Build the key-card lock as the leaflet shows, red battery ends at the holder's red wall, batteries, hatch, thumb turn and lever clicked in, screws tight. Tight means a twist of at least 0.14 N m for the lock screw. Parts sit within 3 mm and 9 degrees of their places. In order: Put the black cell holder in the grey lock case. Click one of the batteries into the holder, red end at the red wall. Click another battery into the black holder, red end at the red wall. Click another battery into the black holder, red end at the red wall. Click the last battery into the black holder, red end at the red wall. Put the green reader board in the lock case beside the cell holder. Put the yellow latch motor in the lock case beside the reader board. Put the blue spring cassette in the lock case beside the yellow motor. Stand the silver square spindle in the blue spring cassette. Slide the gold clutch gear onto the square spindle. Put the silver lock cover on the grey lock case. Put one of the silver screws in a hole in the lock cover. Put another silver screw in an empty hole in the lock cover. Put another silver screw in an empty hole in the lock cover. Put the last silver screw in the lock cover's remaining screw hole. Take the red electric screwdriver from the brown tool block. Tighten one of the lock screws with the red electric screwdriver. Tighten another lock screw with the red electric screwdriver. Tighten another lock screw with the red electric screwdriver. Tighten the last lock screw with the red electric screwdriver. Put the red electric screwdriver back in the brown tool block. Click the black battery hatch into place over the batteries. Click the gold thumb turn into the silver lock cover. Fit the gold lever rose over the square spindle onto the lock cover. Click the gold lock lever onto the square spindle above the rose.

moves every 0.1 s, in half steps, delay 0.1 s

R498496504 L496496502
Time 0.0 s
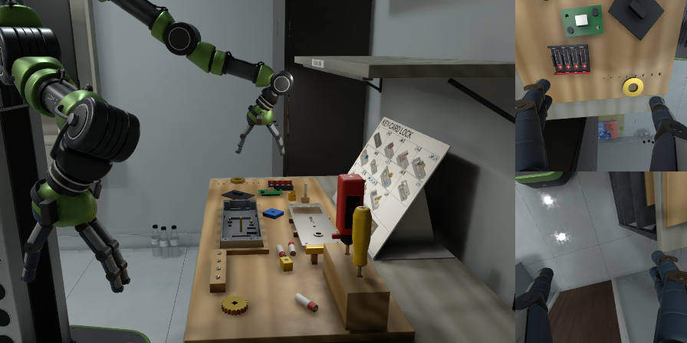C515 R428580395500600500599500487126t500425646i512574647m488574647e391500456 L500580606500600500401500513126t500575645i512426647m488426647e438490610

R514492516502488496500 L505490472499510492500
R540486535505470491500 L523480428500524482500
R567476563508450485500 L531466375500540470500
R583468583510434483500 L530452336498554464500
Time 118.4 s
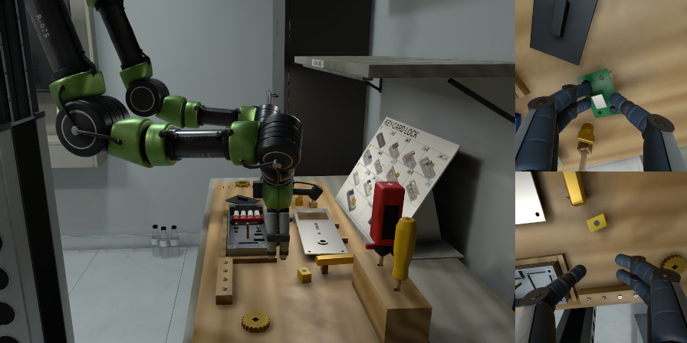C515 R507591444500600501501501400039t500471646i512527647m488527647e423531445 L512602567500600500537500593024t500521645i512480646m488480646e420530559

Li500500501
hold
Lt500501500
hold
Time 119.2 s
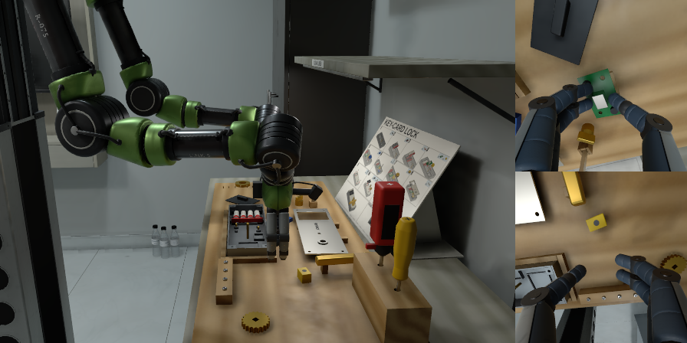C515 R507591444500600501501501400039t500471646i512527647m488527647e423531445 L512603567500600500537500593019t500518645i512481646m488483646e420530559

Lt500495500m500505500
L498506504t500496500i500504500m500505500
Lt500501500i500504501m500499500
Lt500501500m500499500
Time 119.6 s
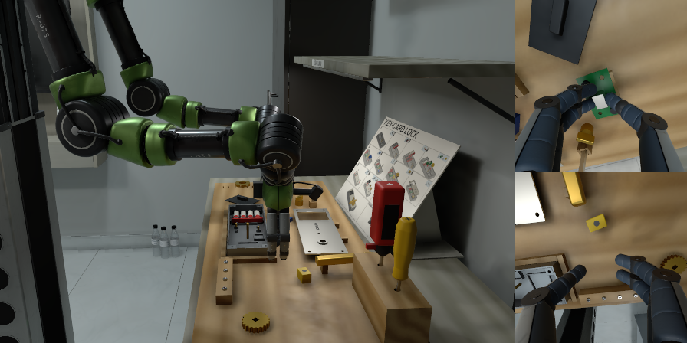C515 R507591444500600501501501400039t500471646i512527647m488527647e423531445 L512603567500600500537500593010t500514646i512487646m488486647e420530559

Li500504501
Li500504500
Li500505500
Li500505500
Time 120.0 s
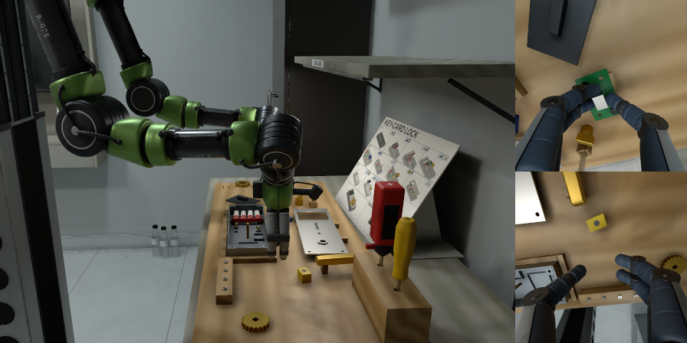C515 R507591444500600501501501400039t500471646i512527647m488527647e423531445 L512603567500600500537500593010t500515646i512491647m488485647e420530559

Lt500494498i500503498m500505498
Lt500489495i500506496m500510496
Lt500491496i500504497m500508497
Lt500492497i500504498m500509497
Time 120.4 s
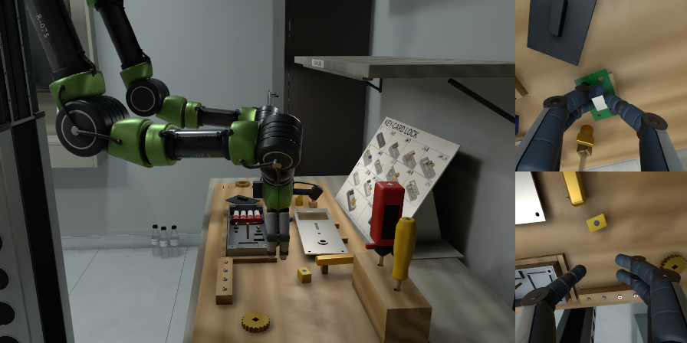C515 R507591444500600501501501400039t500471646i512527647m488527647e423531445 L512603567500600500537500593004t500512644i512495645m488486646e420530559

Lt500492497m500510497
hold
hold
hold
